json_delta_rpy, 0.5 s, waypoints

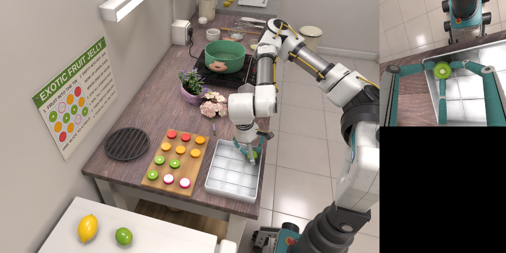R 362 -57 24, -20 -26 -95, 57 75 -33, 36, tips 0 -25 199, 21 12 200, -21 12 200. Base. Camera 303 640 808, 30 -66 -69, -91 -41 0

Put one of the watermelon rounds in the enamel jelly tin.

{"arm": {"position": {"x": 46.6, "y": 13.6, "z": 50.6}, "rotation": {"roll": 2.3, "pitch": -2.4, "yaw": -2.1}, "grip": 0.27, "thumb": {"thumb_x": 0.0, "thumb_y": -5.4, "thumb_z": -0.1}, "index": {"index_x": 4.8, "index_y": 3.6, "index_z": -0.1}, "middle": {"middle_x": -5.9, "middle_y": 3.2, "middle_z": 0.0}}}
